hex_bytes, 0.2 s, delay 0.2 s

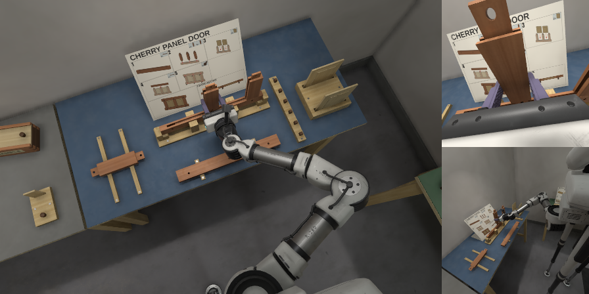R -36 1040 475, -34 34 88, 93 0 36, 50. Base. Camera 1228, 0 96 28, 100 0 0

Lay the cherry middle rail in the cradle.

7C4802817800800800A39800800800
